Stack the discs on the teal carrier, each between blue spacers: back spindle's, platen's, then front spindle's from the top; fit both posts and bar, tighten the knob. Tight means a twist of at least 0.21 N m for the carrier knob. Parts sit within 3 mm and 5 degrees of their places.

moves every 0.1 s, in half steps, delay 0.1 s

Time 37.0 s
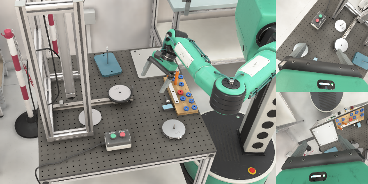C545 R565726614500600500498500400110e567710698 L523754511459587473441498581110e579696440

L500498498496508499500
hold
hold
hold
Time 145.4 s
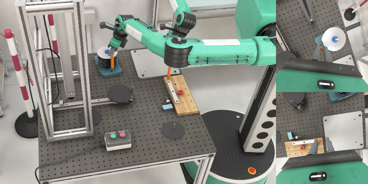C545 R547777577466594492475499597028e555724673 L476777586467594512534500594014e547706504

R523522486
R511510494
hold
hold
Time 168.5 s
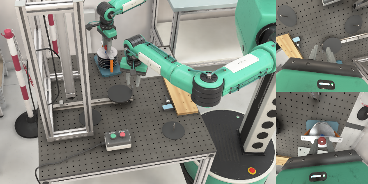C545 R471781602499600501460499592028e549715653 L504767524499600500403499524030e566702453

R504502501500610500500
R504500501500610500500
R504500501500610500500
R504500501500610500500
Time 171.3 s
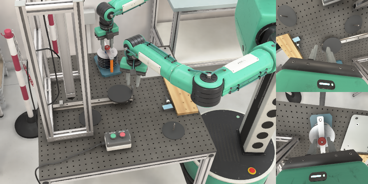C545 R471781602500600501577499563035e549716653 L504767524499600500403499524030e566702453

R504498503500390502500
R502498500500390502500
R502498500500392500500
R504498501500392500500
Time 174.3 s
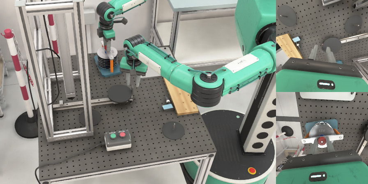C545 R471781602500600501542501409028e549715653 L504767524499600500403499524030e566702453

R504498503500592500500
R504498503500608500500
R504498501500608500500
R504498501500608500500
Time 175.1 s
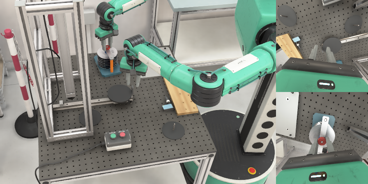C545 R471781602499600501413500451028e549715653 L504767524499600500403499524030e566702453

R504498501500610500500
R504498501500610500500
R504498501500610500500
R504498501500608500500
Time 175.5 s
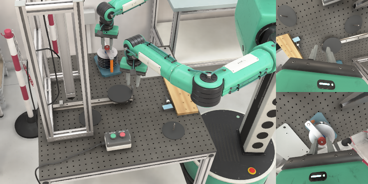C545 R471781602499600501409499542028e549715653 L504767524499600500403499524030e566702453

R502498500500608500500
R502498500500610500500
R502498500500610500500
R502498502500608500500
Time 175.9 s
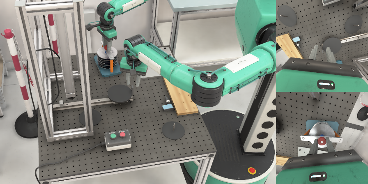C545 R471781602499600501460499592028e549716653 L504767524499600500403499524030e566702453

R502498502500608500500
R502498502500610500500
R502498502500610500500
R502498502500610500500
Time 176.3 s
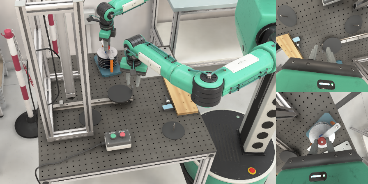C545 R471781602500600501550499586028e549716653 L504767524499600500403499524030e566702453

R502498502500610500500
R502498502500608500500
R502498502500608500500
R502498502500610500500
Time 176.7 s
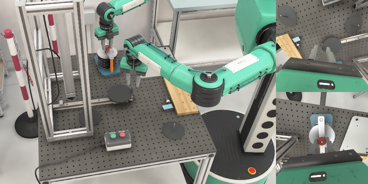C545 R471781602500600501595500531028e549717653 L504767524499600500403499524030e566702453

R504498503500610500500
R504498503500608500500e499496494
R504498503500602500514
R504498503500564500507
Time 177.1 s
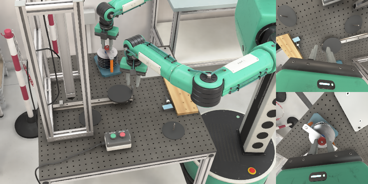C545 R471781602500600501587501451028e549716653 L504768524499600500403499524030e566702453

hold
R502500500500502500500
hold
R504498501
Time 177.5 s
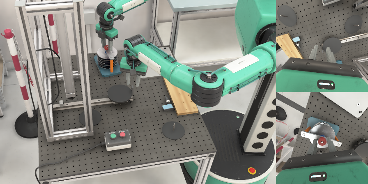C545 R471781602500600501576501435035e549716653 L504767524499600500403499524030e566702453

hold
hold
hold
R502498500500454500500
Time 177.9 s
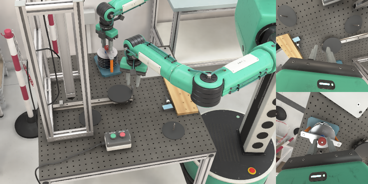C545 R471781602500600501577501436035e549716653 L504767524499600500403499524030e566702453

R502498500500408500500
R504498501500392502500
R504498503500392502500
R504498503500392500500
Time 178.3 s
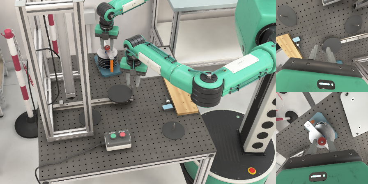C545 R471781602499600501600501506035e549716653 L504767524499600500403499524030e566702453

R502498500500390500500
R502498500500390500500
R504498501500392500500
R504498501500392500500
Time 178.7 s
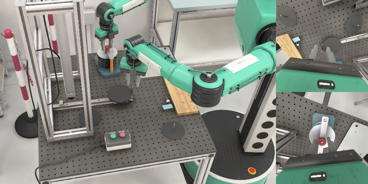C545 R471781602500600501563499578035e549716653 L504767524499600500403499524030e566702453

R504498503500390500500
R504498503500390502500
R502498502500392502500
R502496500500392500500
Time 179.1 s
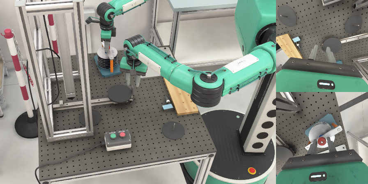C545 R471781602499600501484498599035e549715653 L504767524499600500403499524030e566702453

R504496501500390500500
R504498501500390500500
R502498502500392500500
R502498500500392500500
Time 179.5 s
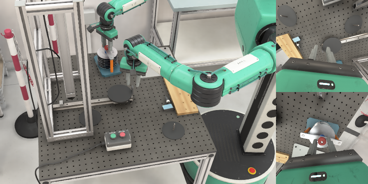C545 R471781602499600501416499554035e549715653 L504767524499600500403499524030e566702453

R504498501500392500500
R504498501500390500500
R504498503500390500500
R504498503500392500500
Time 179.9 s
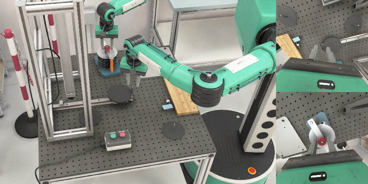C545 R471781602499600502403500474035e549715653 L504767524499600500403499524030e566702453

R502498502500392500500
R502498500500390500500
R504498501500390500500
R504498501500392500500
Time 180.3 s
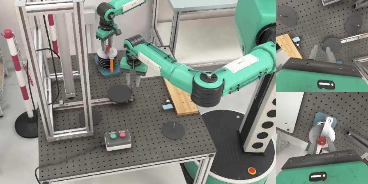C545 R471781602499600501454501411035e549715653 L504767524499600500403499524030e566702453

R502498502500392500500
R502498500500392500500
R504498501500398500500
R504496501500436500500
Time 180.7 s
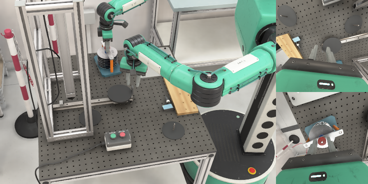C545 R471781602499600501533501406035e549715653 L504767524499600500403499524030e566702453

hold
R502498502500498500500
R502498502500500500465
hold
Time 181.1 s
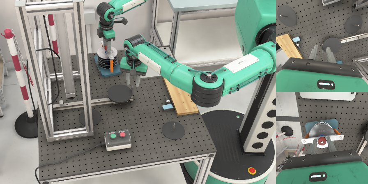C545 R471781602499600501542501409034e549715653 L504767524499600500403499524030e566702453

R504498501
hold
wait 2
R504498503500546500500
R504498503500594500500
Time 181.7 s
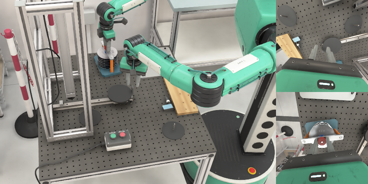C545 R471781602499600501538501407028e549715653 L504767524499600500403499524030e566702453

R504498503500608500500
R504498501500608500500
R504498501500610500500
R504498501500610500500
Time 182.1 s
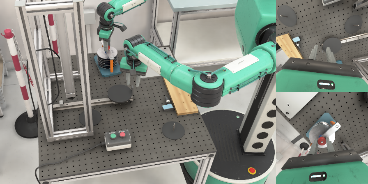C545 R471781602499600501458501409028e549715653 L504767524499600500403499524030e566702453

R504498501500608500500
R504498501500608500500
R504498501500610500500
R504498501500610500500
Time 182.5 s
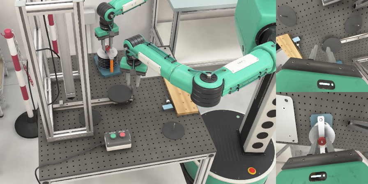C545 R471781602499600501404499471028e549715653 L504767524499600500403499524030e566702453

R504498501500608500500
R504498501498608500500
R504498501498610500500
R504498503500610500500
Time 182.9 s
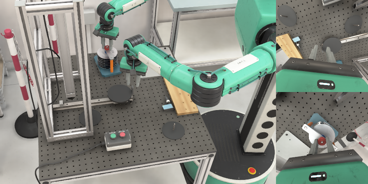C545 R471781602499600501414499551028e549716653 L504767524499600500403499524030e566702453

R502498502500610500500
R502498500500610500500
R502498500500608500500
R502498500498608500500
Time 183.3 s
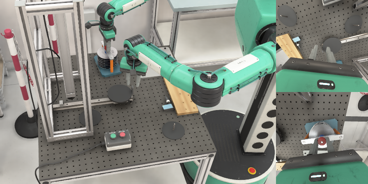C545 R471782602499600502480498598028e549716653 L504767524499600500403499524030e566702453

R502498502498610500500
R502498502500610500500
R502498502500610500500
R502498502500608500500
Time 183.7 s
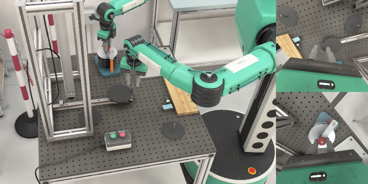C545 R471782602500600501560499580028e549716653 L504767524499600500403499524030e566702453

R502498502500608500500
R502498502500610500500
R504498503500610500500
R504498503500610500500
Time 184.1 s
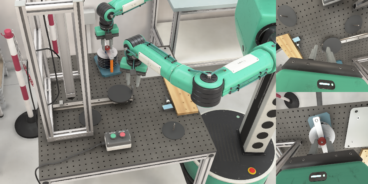C545 R471782602499600501600500510028e549717653 L504767524499600500403499524030e566702453

R504498503500608500500
R504498503500600500515
R504498503500564500507
hold
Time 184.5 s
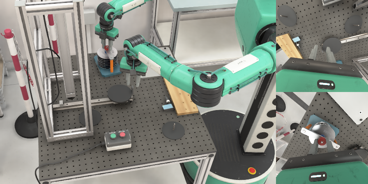C545 R471782602499600501579501438028e549717653 L504768524499600500403499524030e566702453

hold
R504498503500500500500
hold
R502498500
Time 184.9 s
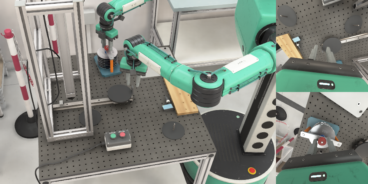C545 R471782603499600501576501435035e549717653 L504767524499600500403499524030e566702453

hold
hold
hold
R504498501500454500500
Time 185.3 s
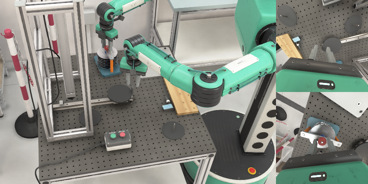C545 R471782602499600501576501435035e549717653 L504767524499600500403499524030e566702453

R504498501500406500500
R504498501500392500500
R502498502500392500500
R502498502500390500500
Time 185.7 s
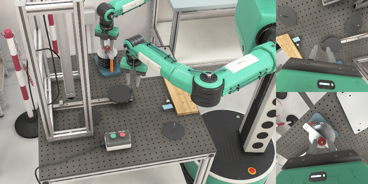C545 R471782602500600501600500495035e549717653 L504767524499600500403499524030e566702453

R504496501500390500500
R504498501500392500500
R502498502500392502500
R502498502498390502500
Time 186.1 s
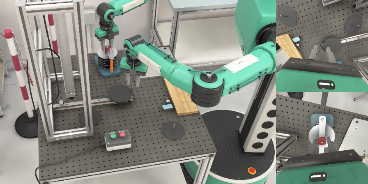C545 R471782602500600502571499571035e549716653 L504767524499600500403499524030e566702453

R504498503500390500500
R504498501500392500500
R504498501500392500500
R502498500500392500500
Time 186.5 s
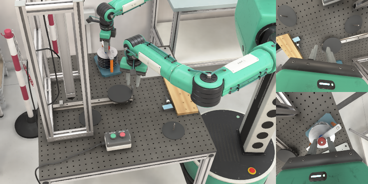C545 R471782602500600501495499600035e549716653 L504767524499600500403499524030e566702453

R502498502500390500500
R504498503500390500500
R504498503500392500500
R504498501500392500500
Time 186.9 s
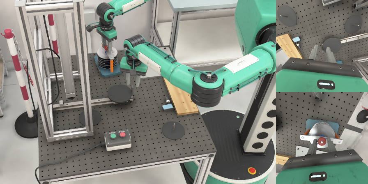C545 R471782602500600502422499563035e549716653 L504767524499600500403499524030e566702453

R502498500498390500500
R502498500498390500500
R504498501500392500500
R504498503500392500500
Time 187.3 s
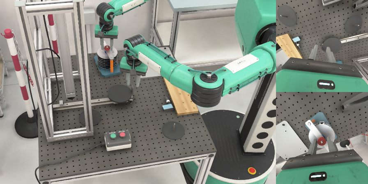C545 R471782602500600501401500484035e549716653 L504767524499600500403499524030e566702453

R504496503500390500500
R504498501500390500500
R502498500500392500500
R502498500500392500500
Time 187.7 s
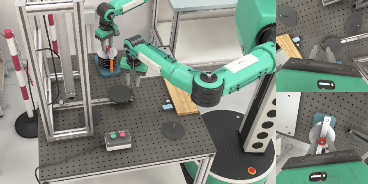C545 R471782602499600501445501416035e549716653 L504767524499600500403499524030e566702453

R504498503500390500500
R504498503500390500500
R504498503500398500500
R504498501500438500500
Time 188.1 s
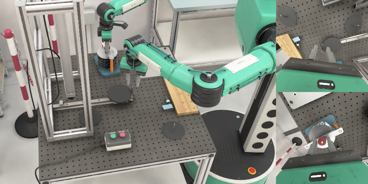C545 R471782602499600501525502403035e549715653 L504767524499600500403499524030e566702453

hold
R502498500500498500500
R502498500500500500465
hold
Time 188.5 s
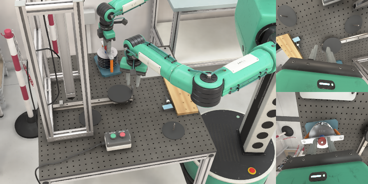C545 R471782602499600502542502409034e549715653 L504767524499600500403499524030e566702453

hold
hold
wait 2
R504498503500546500500
R504498503500592500500
